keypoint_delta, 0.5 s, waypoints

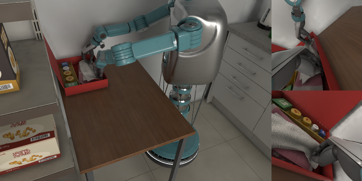R -293 788 1268, 4 100 1, -99 4 -16, 0, tips 15 42 123, 21 55 124, 4 55 125. L -199 790 1099, 0 100 0, 57 0 -82, 4, tips 15 -37 124, 21 -56 125, 4 -56 125. Base. Camera 827, 3 63 77, 100 -4 0

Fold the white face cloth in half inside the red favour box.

R495502503528495503528500503t500498501i500500500m500500499 L500501500498499503503499496t500500501i500500500m500501499 B500500500
